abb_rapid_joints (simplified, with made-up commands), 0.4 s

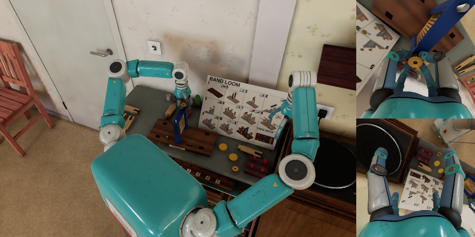R joints 118 53 -73 61 109 -115 -51, 525 -248 358, 0 0 -100, 1 100 0, 126, tips 0 -73 123, 72 0 123, 0 72 123, -72 0 123. L joints 111 70 -87 104 -66 89 -108, 452 252 204, 0 0 -100, -96 -29 0, 24, tips 0 18 123, 19 0 123, 0 -20 123, -19 0 123. Torso joints 323. Base. Camera -191 -486 1125, 44 54 -72, 72 -69 -8
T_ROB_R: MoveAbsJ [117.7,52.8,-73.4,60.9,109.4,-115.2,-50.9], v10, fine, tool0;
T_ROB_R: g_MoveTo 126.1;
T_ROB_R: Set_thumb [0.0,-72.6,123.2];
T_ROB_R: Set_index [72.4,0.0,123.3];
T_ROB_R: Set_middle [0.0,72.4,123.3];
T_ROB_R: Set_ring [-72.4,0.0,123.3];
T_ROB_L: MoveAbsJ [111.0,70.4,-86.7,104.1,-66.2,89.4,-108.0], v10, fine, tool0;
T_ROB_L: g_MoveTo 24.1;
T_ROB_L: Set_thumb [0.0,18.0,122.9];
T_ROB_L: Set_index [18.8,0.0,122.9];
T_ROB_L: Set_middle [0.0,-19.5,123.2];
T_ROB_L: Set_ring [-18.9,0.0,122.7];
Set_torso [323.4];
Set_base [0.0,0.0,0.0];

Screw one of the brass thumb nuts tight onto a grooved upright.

T_ROB_R: MoveAbsJ [117.6,52.8,-73.4,61.0,109.4,-115.1,-50.9], v10, fine, tool0;
T_ROB_R: Set_thumb [0.0,-72.5,123.2];
T_ROB_L: MoveAbsJ [106.6,69.9,-80.9,103.8,-68.0,92.1,-158.9], v60, fine, tool0;
T_ROB_L: g_MoveTo 9.4;
T_ROB_L: Set_thumb [0.0,8.9,118.9];
T_ROB_L: Set_index [6.4,1.0,117.0];
T_ROB_L: Set_middle [-1.0,-5.3,116.4];
T_ROB_L: Set_ring [-7.5,1.0,117.6];
Set_torso [324.3];
